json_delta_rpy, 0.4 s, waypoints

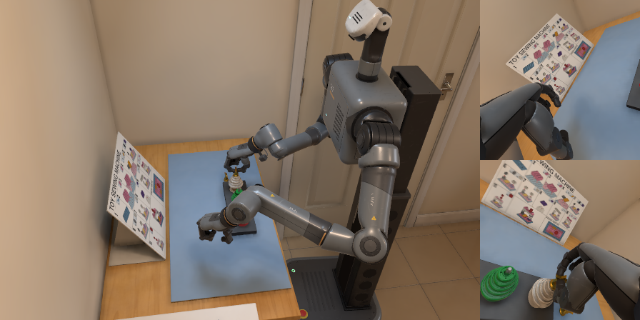R 445 -112 121, 10 -3 -99, 96 -26 10, 0, tips 17 35 107, 24 51 109, 6 45 63, -14 43 57. L 536 248 151, 0 0 -100, -90 44 0, 29, tips 17 -15 108, 27 -77 109, 6 -44 74, -13 -40 67. Base. Camera 542 1134 1181, -7 -78 -63, -100 8 2

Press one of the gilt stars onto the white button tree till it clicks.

{"right": {"position": {"x": -0.1, "y": -0.8, "z": -9.9}, "rotation": {"roll": 0.0, "pitch": 0.4, "yaw": 0.0}, "thumb": {"thumb_x": 3.8, "thumb_y": 18.4, "thumb_z": -9.8}, "index": {"index_x": -1.0, "index_y": -17.9, "index_z": -13.2}, "middle": {"middle_x": 0.0, "middle_y": 0.0, "middle_z": -0.1}, "ring": {"ring_x": 0.1, "ring_y": 0.0, "ring_z": -0.1}}, "left": {"position": {"x": 0.9, "y": -0.4, "z": -0.5}, "rotation": {"roll": 0.0, "pitch": 0.1, "yaw": 0.0}, "thumb": {"thumb_x": 0.1, "thumb_y": 0.1, "thumb_z": 0.0}, "index": {"index_x": -0.1, "index_y": 0.8, "index_z": 0.0}, "middle": {"middle_x": 0.0, "middle_y": -0.1, "middle_z": -0.3}, "ring": {"ring_x": -0.1, "ring_y": -0.2, "ring_z": -0.6}}}
